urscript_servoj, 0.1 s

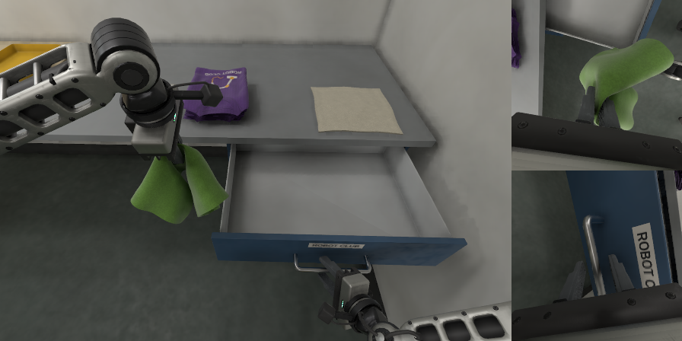R joints 36 47 -116 99 -54 -57 46, 337 -170 683, 80 30 -52, 54 -1 84, 38. L joints 69 40 -66 114 65 -100 -23, 444 145 976, 24 0 -97, -97 0 -24, 8. Torso joints 431. Base. Head 0 49. Camera 118 0 1302, 66 0 -75, 0 -100 0
servoj([0.6357, 0.8127, -2.0329, 1.7260, -0.9485, -0.9972, 0.8073]) # right
rq_move(167) # right
servoj([1.1990, 0.6931, -1.1507, 1.9903, 1.1418, -1.7506, -0.4090]) # left
rq_move(236) # left
set_torso([0.431])
set_base([0.000, 0.000, 0.0000])
set_head([0.0006, 0.8505])

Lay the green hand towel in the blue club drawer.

servoj([0.6354, 0.8167, -2.0335, 1.7318, -0.9497, -0.9989, 0.8051]) # right
servoj([1.1991, 0.6931, -1.1500, 1.9908, 1.1419, -1.7512, -0.4054]) # left
rq_move(253) # left
set_head([-0.0012, 0.8486])
